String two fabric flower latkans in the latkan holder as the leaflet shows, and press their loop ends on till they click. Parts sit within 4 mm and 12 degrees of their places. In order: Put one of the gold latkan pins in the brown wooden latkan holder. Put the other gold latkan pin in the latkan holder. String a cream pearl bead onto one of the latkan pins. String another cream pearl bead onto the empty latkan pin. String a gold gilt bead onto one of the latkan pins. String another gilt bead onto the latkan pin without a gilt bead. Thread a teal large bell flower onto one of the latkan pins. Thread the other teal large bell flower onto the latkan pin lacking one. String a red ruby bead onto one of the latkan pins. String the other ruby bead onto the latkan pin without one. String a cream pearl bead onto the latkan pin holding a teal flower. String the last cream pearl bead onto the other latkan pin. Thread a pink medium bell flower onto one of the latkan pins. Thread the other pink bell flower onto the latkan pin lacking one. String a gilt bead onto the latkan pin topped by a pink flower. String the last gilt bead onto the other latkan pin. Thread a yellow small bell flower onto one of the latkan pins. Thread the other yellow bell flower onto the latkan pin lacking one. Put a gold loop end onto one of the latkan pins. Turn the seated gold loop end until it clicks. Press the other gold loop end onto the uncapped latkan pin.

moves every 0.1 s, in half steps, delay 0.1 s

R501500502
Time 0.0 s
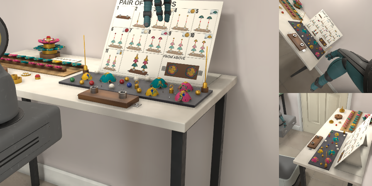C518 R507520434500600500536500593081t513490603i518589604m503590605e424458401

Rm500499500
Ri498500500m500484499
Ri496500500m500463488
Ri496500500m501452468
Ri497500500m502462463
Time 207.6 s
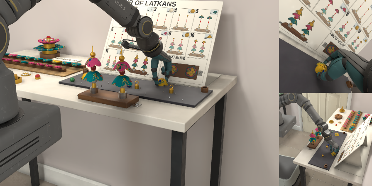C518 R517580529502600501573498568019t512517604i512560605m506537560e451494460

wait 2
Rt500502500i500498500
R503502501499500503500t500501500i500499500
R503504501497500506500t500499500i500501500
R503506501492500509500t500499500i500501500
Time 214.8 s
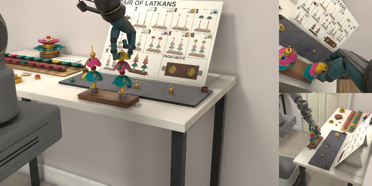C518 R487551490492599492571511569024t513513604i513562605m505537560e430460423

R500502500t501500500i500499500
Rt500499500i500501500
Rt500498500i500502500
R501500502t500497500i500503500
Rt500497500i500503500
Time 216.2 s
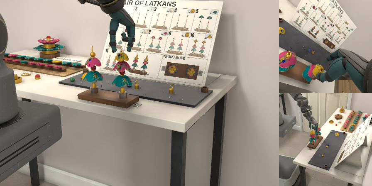C518 R486544492492599493571511569025t513514605i513566606m505537562e429459420

R434480611504512495500t500504499i500495499m500500499
R430516615504512495500t500498500i500502500m500500501
R430542615506514494500i499507501m500500501
R433562609508514493500e464538599
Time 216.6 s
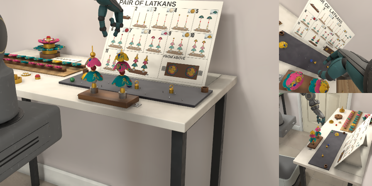C518 R476538508494600495575508565015t513520603i513559605m505537561e427460426

R439576603508514493500
R442588597507514492500
R447596589505514493500
R450604583505514493500
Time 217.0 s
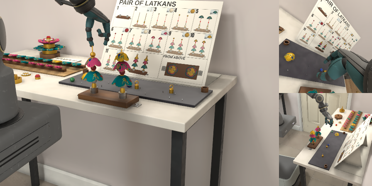C518 R466549525498600498581503559022t513515604i513563605m505537562e421468443

R454606577506512494500
R460596564504508495500
R468580550
R481554531502502499500
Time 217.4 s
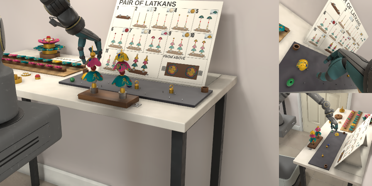C518 R458566538502600500585499553022t513515604i513563605m505537562e414481458

R490530519
R496512509
hold
hold
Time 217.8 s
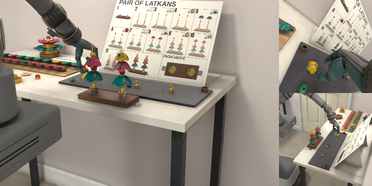C518 R455573543502600501585498552022t513515604i513563605m505537562e412487462

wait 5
R502500499
R503500498
hold
hold
R502498499
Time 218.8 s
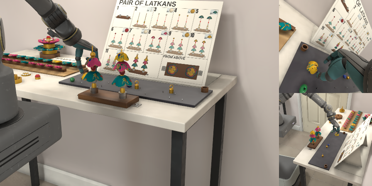C518 R455574543502600501585498552022t513515604i513563605m505537562e412487462

hold
hold
R494510510500498500500
R487518521500496500500
R486524524
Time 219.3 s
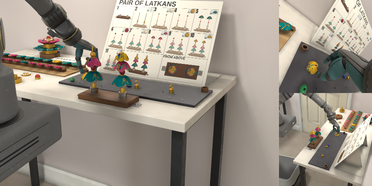C518 R455574543502600501585498553022t513515604i513563605m505537562e412487462

R490520519
R496516509
R500510504
R501506502
